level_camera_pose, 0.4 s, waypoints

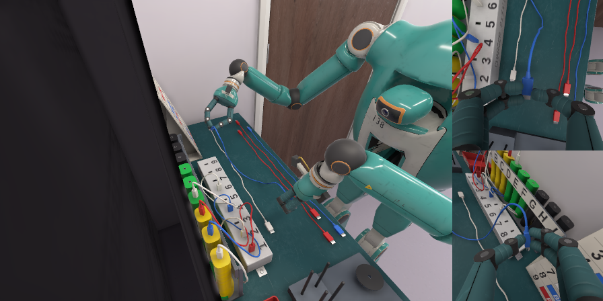R -63 449 667, -41 55 -73, -89 -41 19, 4, tips 0 -11 144, 12 10 146, -12 10 146. L 161 528 386, -24 94 23, 88 12 46, 9, tips 0 14 129, 12 -14 130, -12 -12 131. Base. Camera 633, -3 65 76, 100 4 0
R484612417459555427411459519004t500500500i500500500m500500500 L540632346476594523588512546009t500500500i500500500m500500500 B500500500

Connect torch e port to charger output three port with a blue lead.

R485603383451528417413481545000t500527484i500477488m500477488 L541624348458583537583518553000t500492495i500506497m500507496
